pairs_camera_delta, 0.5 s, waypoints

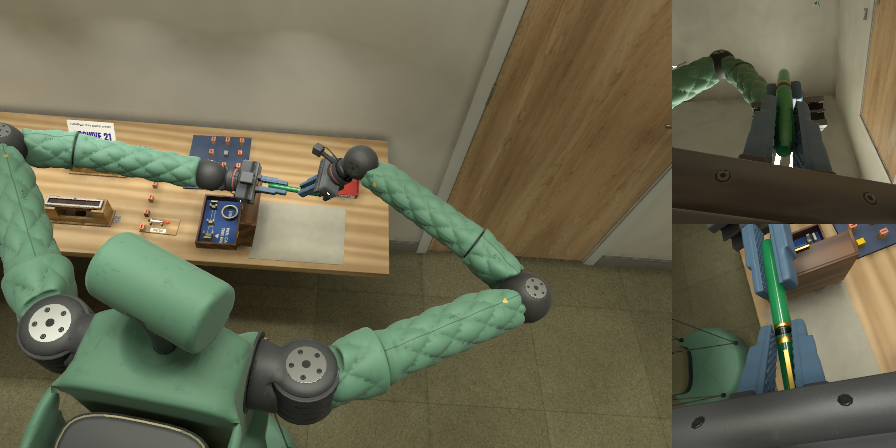R -87 -95 1465, -72 28 64, 17 -82 55, 15. L -147 -100 1475, 98 17 -4, 17 -95 24, 15. Camera 1482, 6 -54 -84

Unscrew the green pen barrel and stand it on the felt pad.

R: position x=+1 y=-1 z=+0 rotation rx=+0.1 ry=+0.3 rz=+0.0 grip=-15 | L: position x=-2 y=+0 z=-1 rotation rx=-60.7 ry=-10.6 rz=+3.1 grip=-15
